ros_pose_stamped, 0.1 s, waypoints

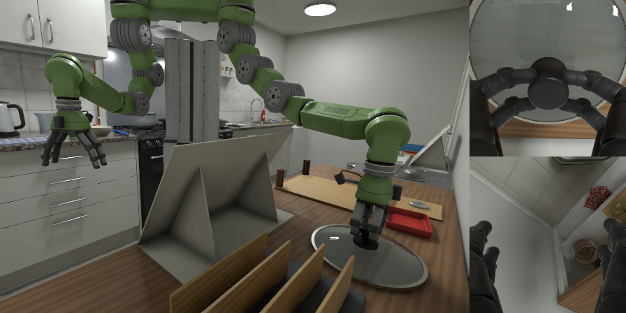R 384 -251 1002, 0 0 -100, 0 100 0, 126, tips 18 -74 147, 18 74 147, -18 74 147, -18 -74 147. L 533 542 899, 0 0 -100, -77 64 0, 24, tips 18 21 129, 18 -19 129, -18 -18 129, -18 19 129. Base. Camera 1047 226 1192, -97 -1 -22, -2 100 4
right_pose: {position: {x: 0.3837, y: -0.2515, z: 1.0017}, orientation: {x: 0.000, y: -1.000, z: 0.000, w: 0.000}}
right_gripper: {position: 0.1261}
right_thumb: {thumb_x: 0.0184, thumb_y: -0.0738, thumb_z: 0.1467}
right_index: {index_x: 0.0184, index_y: 0.0736, index_z: 0.1467}
right_middle: {middle_x: -0.0184, middle_y: 0.0736, middle_z: 0.1467}
right_ring: {ring_x: -0.0184, ring_y: -0.0736, ring_z: 0.1467}
left_pose: {position: {x: 0.5329, y: 0.5422, z: 0.8993}, orientation: {x: -0.424, y: 0.906, z: 0.001, w: 0.002}}
left_gripper: {position: 0.0239}
left_thumb: {thumb_x: 0.0180, thumb_y: 0.0210, thumb_z: 0.1288}
left_index: {index_x: 0.0184, index_y: -0.0189, index_z: 0.1290}
left_middle: {middle_x: -0.0184, middle_y: -0.0178, middle_z: 0.1287}
left_ring: {ring_x: -0.0184, ring_y: 0.0190, ring_z: 0.1288}
base: {forward: 0.0000, left: 0.0000, turn_left: 0.000}

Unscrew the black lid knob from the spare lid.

right_pose: {position: {x: 0.3837, y: -0.2515, z: 1.0016}, orientation: {x: 0.000, y: -1.000, z: -0.001, w: 0.000}}
left_pose: {position: {x: 0.5315, y: 0.5420, z: 0.8976}, orientation: {x: -0.563, y: 0.826, z: 0.001, w: -0.001}}
left_gripper: {position: 0.0100}
left_thumb: {thumb_x: 0.0180, thumb_y: 0.0139, thumb_z: 0.1258}
left_index: {index_x: 0.0184, index_y: -0.0060, index_z: 0.1230}
left_middle: {middle_x: -0.0184, middle_y: -0.0058, middle_z: 0.1226}
left_ring: {ring_x: -0.0184, ring_y: 0.0059, ring_z: 0.1228}
base: {forward: 0.0001, left: 0.0000, turn_left: -0.001}
